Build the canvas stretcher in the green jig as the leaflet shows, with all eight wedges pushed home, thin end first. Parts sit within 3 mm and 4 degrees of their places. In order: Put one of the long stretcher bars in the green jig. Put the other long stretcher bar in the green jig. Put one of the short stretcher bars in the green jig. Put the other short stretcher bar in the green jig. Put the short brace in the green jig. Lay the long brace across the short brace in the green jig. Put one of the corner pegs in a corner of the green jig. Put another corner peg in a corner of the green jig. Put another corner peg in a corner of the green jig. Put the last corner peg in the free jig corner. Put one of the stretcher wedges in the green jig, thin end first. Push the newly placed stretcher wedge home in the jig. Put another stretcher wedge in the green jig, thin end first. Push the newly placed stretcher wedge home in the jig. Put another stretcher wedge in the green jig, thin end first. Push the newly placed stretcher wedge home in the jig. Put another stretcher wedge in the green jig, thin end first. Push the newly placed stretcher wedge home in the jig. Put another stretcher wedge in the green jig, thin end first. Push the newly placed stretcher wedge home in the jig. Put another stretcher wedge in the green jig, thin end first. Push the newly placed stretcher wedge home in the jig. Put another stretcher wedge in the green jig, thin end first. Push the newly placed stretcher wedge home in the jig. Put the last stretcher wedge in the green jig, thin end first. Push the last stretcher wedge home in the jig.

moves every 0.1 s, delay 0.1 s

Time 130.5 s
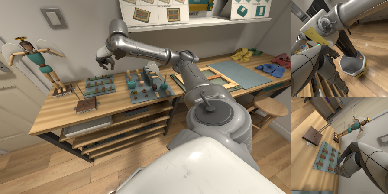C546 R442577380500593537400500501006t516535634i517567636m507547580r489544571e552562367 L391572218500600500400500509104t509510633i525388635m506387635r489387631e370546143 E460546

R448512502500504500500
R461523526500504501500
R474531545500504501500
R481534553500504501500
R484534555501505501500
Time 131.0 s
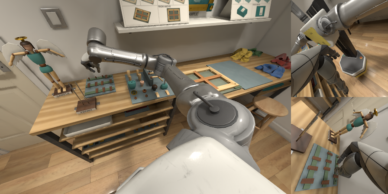C546 R419587390504593537400501509006t516535634i517567636m507547580r489544571e527566366 L391573218500600500400500509104t509510633i525388635m506387635r489387631e371546143 E460546

R485534554501505501500
R486532551501504501500
R488529548501503501500
R490526541501503501500
R493523533501503501500
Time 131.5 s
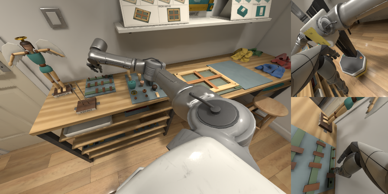C546 R410603415507593536401501516006t516535634i517567636m507547580r489544571e513570362 L391573218500600500400500509104t509510633i525388635m506387635r489387631e371546143 E460546

R497520523
R500517514
R503513507
hold
R503501501
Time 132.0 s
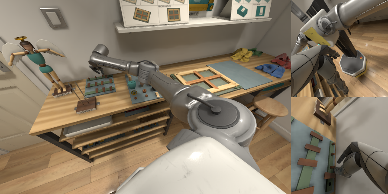C546 R407612423507593537402501518006t516535634i517567636m507547580r489544571e505572359 L391573218500600500400500509104t509510633i525388635m506387635r489387631e371546143 E460546

hold
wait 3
R503500501
hold
R503499501
hold
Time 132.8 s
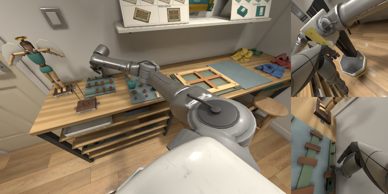C546 R408613424507593537402500518006t516535634i517567636m507547580r489544571e506573359 L391573218500600500400500509104t509510633i525388635m506387635r489387631e371546143 E460546

hold
R501502500
R501505500
R502510500
R502512500
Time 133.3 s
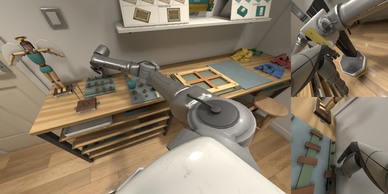C546 R408614424507593537402500518006t516535634i517567636m507547580r489544571e505573359 L391573218500600500400500509104t509510633i525388635m506387635r489387631e371546143 E460546

R502511500
R502507500
hold
R501500499
hold
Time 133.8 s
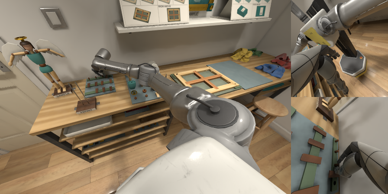C546 R408618424507593537402500518006t516535634i517567636m507547580r489544571e505575358 L391573218500600500400500509104t509510633i525388635m506387635r489387631e371546143 E460546

hold
hold
R501499499
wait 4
Rt500501500i500498500
Rt500504500i500495500
Ri500495500
Rt501504500i501494500
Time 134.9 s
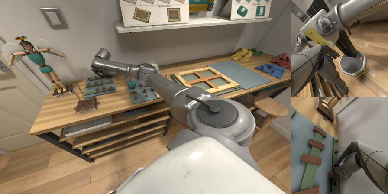C546 R408618424507593537402500518002t516537634i517564636m507547580r489544571e505575358 L391573218500600500400500509104t509510633i525388635m506387635r489387631e371546143 E460546

Rt501503500i501494500
Rt500501500i500497499
Rt501505498i501494497m500500499r500500499
Rt501510497i502491496m500500496r500500497
Rt501510497
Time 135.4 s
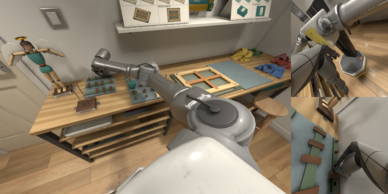C546 R408618424507593537402500518000t516538634i518560635m507547579r489544570e505575358 L391573218500600500400500509104t509510633i525388635m506387635r489387631e371546143 E460546

Rt501510497i501491497m500500496r500500497
Rt501509497m500500497r500500497
Rt501509497m500500497r500500497
Rt501509497m500500497r500500497
hold
R501497500t501509497m500500497r500501497
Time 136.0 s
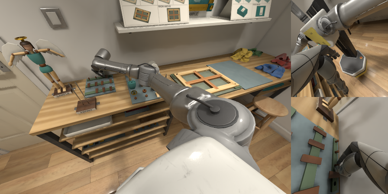C546 R408618424507593537402500518000t517539634i517561635m507547573r490544565e505575358 L391573218500600500400500509104t509510633i525388635m506387635r489387631e371546143 E460546

R501495500
R501491499t501509498m500500497r500501498
R502487499
R503482498t501509497m500501498r499501499e501489503
R506478495
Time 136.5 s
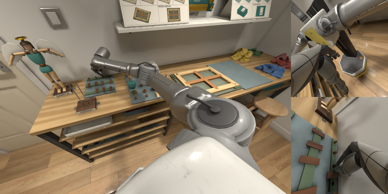C546 R408615424507593537402500518000t517539634i517561635m507547569r489545561e505574359 L391573218500600500400500509104t509510633i525388635m506387635r489387631e371546143 E460546

R514475484500499500500
R523474473500498500500
R533474464499498500500
R538474458499497500500
R539474455499497499500
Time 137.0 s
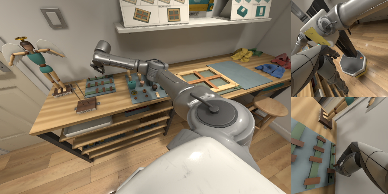C546 R416603414506593538401500516000t517539634i517561635m507548568r489546561e520572364 L391573218500600500400500509104t509510633i525388635m506387635r489387631e371547143 E460546

R539474454499497499500e543492506
R539474454498497499500
R539474454498497499500
R539475455498497499500
R537475457499497499500
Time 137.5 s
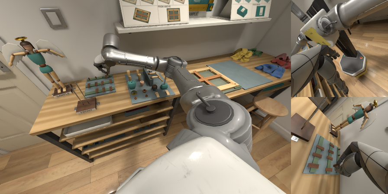C546 R436590390504593538401500511000t517539634i517561635m507548568r489546561e543569367 L391573218500600500400500509104t509510633i525388635m506387635r489387631e370547143 E460546

R534478462499498499500
R529482466498498499500
R523485473
R518488479499499499500
R511493488
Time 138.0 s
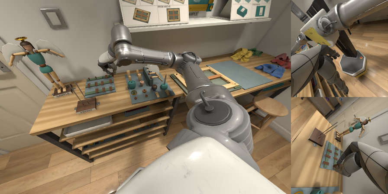C546 R451579372502593537400500507000t517539634i517561635m507548568r489546561e556563366 L391573218500600500400500509104t509510633i525388635m506387635r489387631e370547143 E460546

hold
R501499499
hold
hold
hold
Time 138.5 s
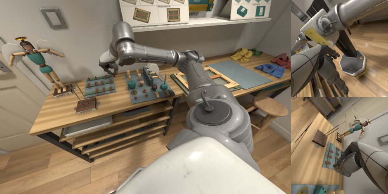C546 R454578369503593537400501506000t517539634i517561635m507548568r489546561e558561366 L391573218500600500400500509104t509510633i525388635m506387635r489387631e370547143 E460546

hold
R500498499
hold
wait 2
B501497496
B505487484
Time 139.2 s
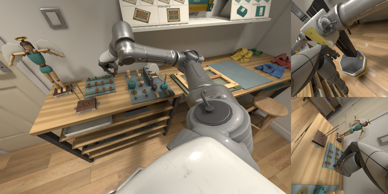C546 R454577368503593537400501506000t517539634i517561635m507548568r489546561e558561366 L391573218500600500400500509104t509510633i525388635m506387635r489387631e370547143 E460546

R502500501 B509474466
B513461450
B516452439
B517447433
B517447432
